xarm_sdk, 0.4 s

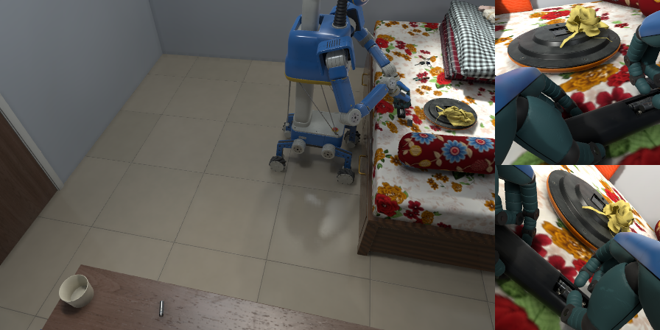R 487 -25 33, 7 1 -100, 99 7 7, 0, tips 17 35 106, 18 58 108, 6 43 74. L 489 63 14, 2 -60 -80, -100 -4 0, 27, tips 19 -17 124, 15 -73 125, 6 -45 63. Base. Camera 191 -1914 1429, -25 64 -73, 95 30 -6
right.set_servo_cartesian([487.5, -24.9, 32.6, 175.8, 0.0, 94.2])
right.set_gripper_position(3)
right.move_thumb(17.2, 35.4, 106.5)
right.move_index(18.4, 58.1, 107.6)
right.move_middle(5.9, 43.5, 73.7)
left.set_servo_cartesian([489.4, 62.8, 14.2, 179.8, -37.2, -87.7])
left.set_gripper_position(235)
left.move_thumb(18.7, -17.1, 124.4)
left.move_index(15.3, -72.6, 125.3)
left.move_middle(6.2, -44.8, 62.9)
base.move(0.0, 0.0, 0.0)

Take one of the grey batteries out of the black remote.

right.set_servo_cartesian([487.2, -26.6, 26.6, 175.2, -0.2, 94.2])
right.set_gripper_position(38)
right.move_thumb(17.2, 32.5, 106.9)
right.move_index(17.8, 60.8, 107.6)
right.move_middle(6.5, 43.4, 74.7)
left.set_servo_cartesian([489.3, 62.9, 14.3, 179.8, -37.3, -87.7])
left.set_gripper_position(102)
left.move_thumb(19.2, -44.1, 117.4)
left.move_index(18.6, -46.9, 117.5)
left.move_middle(6.3, -44.8, 63.0)
